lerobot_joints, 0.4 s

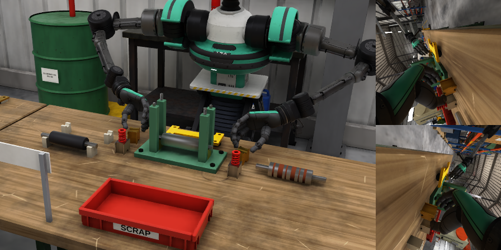R joints 80 83 -98 122 147 -13 -149, 486 -183 46, 84 22 -50, -25 97 0, 44, tips 15 18 124, 21 76 125, 4 77 125, -12 77 121, -28 80 109. L joints 60 83 -76 121 139 -17 -142, 485 184 48, 83 -24 -51, 27 96 0, 42, tips 15 -19 124, 21 -76 125, 4 -77 125, -12 -77 122, -27 -80 109. Torso joints 235. Base. Camera 1677 408 637, -87 -30 -40, -34 94 3
{"right_j1.pos": 79.8, "right_j2.pos": 82.7, "right_j3.pos": -97.9, "right_j4.pos": 121.7, "right_j5.pos": 147.3, "right_j6.pos": -12.9, "right_j7.pos": -149.5, "right_grip.pos": 45, "right_thumb_x.pos": 15.0, "right_thumb_y.pos": 18.4, "right_thumb_z.pos": 124.2, "right_index_x.pos": 21.1, "right_index_y.pos": 76.4, "right_index_z.pos": 125.3, "right_middle_x.pos": 4.3, "right_middle_y.pos": 77.5, "right_middle_z.pos": 125.0, "right_ring_x.pos": -12.4, "right_ring_y.pos": 77.3, "right_ring_z.pos": 121.5, "right_little_x.pos": -27.9, "right_little_y.pos": 79.6, "right_little_z.pos": 109.3, "left_j1.pos": 59.9, "left_j2.pos": 82.7, "left_j3.pos": -76.1, "left_j4.pos": 120.8, "left_j5.pos": 139.5, "left_j6.pos": -17.0, "left_j7.pos": -142.5, "left_grip.pos": 44, "left_thumb_x.pos": 15.4, "left_thumb_y.pos": -19.0, "left_thumb_z.pos": 124.2, "left_index_x.pos": 20.9, "left_index_y.pos": -75.7, "left_index_z.pos": 125.5, "left_middle_x.pos": 4.0, "left_middle_y.pos": -76.7, "left_middle_z.pos": 125.1, "left_ring_x.pos": -12.2, "left_ring_y.pos": -77.2, "left_ring_z.pos": 121.8, "left_little_x.pos": -27.2, "left_little_y.pos": -79.8, "left_little_z.pos": 109.3, "t1.pos": 235.2, "forward.pos": 0.0, "left.pos": 0.0, "turn_left.pos": 0.0}

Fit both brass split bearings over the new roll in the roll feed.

{"right_j1.pos": 74.7, "right_j2.pos": 81.5, "right_j3.pos": -95.2, "right_j4.pos": 120.2, "right_j5.pos": 152.8, "right_j6.pos": -12.2, "right_j7.pos": -157.0, "right_grip.pos": 45, "right_thumb_x.pos": 15.2, "right_thumb_y.pos": 16.7, "right_thumb_z.pos": 124.2, "right_index_x.pos": 21.1, "right_index_y.pos": 75.8, "right_index_z.pos": 125.0, "right_middle_x.pos": 4.1, "right_middle_y.pos": 75.4, "right_middle_z.pos": 125.9, "right_ring_x.pos": -12.4, "right_ring_y.pos": 76.6, "right_ring_z.pos": 121.5, "right_little_x.pos": -27.9, "right_little_y.pos": 78.2, "right_little_z.pos": 109.3, "left_j1.pos": 56.7, "left_j2.pos": 81.3, "left_j3.pos": -75.3, "left_j4.pos": 119.3, "left_j5.pos": 142.5, "left_j6.pos": -16.2, "left_j7.pos": -147.6, "left_grip.pos": 45, "left_thumb_x.pos": 14.6, "left_thumb_y.pos": -17.7, "left_thumb_z.pos": 124.1, "left_index_x.pos": 20.9, "left_index_y.pos": -75.3, "left_index_z.pos": 125.1, "left_middle_x.pos": 3.8, "left_middle_y.pos": -75.2, "left_middle_z.pos": 125.1, "left_ring_x.pos": -12.2, "left_ring_y.pos": -75.8, "left_ring_z.pos": 121.7, "left_little_x.pos": -27.1, "left_little_y.pos": -78.6, "left_little_z.pos": 109.3, "t1.pos": 235.3, "forward.pos": 0.0, "left.pos": 0.0, "turn_left.pos": 0.0}
